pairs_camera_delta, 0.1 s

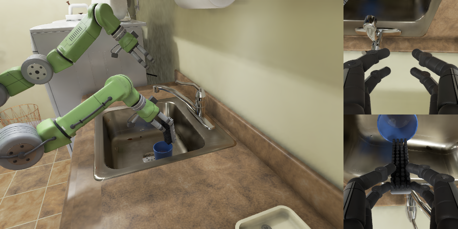R -30 39 800, 55 50 66, -53 -41 75, 16, tips 19 -15 145, 18 17 145, -18 24 146, -18 -24 146. L -106 -233 873, 64 56 53, -31 -44 84, 36, tips 18 26 147, 18 -26 147, -18 -26 146, -18 26 147. Camera 1386, -3 -88 -48

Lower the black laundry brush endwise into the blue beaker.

R: position x=-3 y=+25 z=+12 rotation rx=+0.9 ry=+0.3 rz=+0.4 grip=-15 thumb thumb_x=+0 thumb_y=+12 thumb_z=-5 index index_x=+0 index_y=-21 index_z=-9 middle middle_x=+0 middle_y=-27 middle_z=-10 ring ring_x=+0 ring_y=+26 ring_z=-10 | L: position x=+0 y=+0 z=+0 grip=+1 thumb thumb_x=+0 thumb_y=+0 thumb_z=+0 index index_x=+0 index_y=+0 index_z=+0 middle middle_x=+0 middle_y=+0 middle_z=+0 ring ring_x=+0 ring_y=+1 ring_z=+0
